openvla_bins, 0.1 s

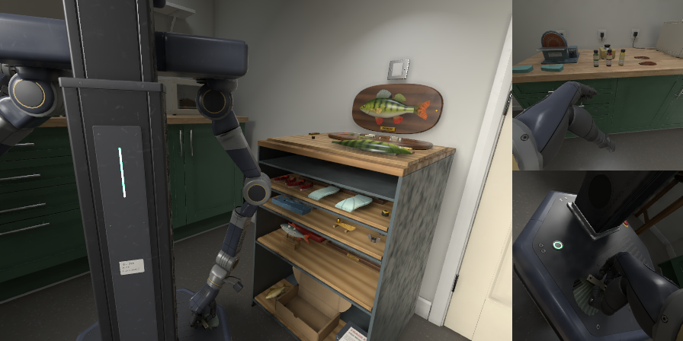R -186 543 874, -4 96 26, -75 14 -64, 5, tips 18 32 106, 18 61 108, 6 43 74, -10 40 67, -21 39 60. L -719 -220 891, 20 59 78, 79 38 -48, 96, tips 15 12 123, 21 -106 124, 4 -106 125, -13 -107 122, -28 -104 102. Base. Camera 1010, 4 -96 -26

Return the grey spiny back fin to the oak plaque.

128 128 128 128 128 128 2 128 131 128 129 126 128 128 128 128 128 128 128 128 128 128 128 128 128 128 128 128 255 128 128 128 128 128 128 128 128 128 128 128 128 128 128 128 128 128 128
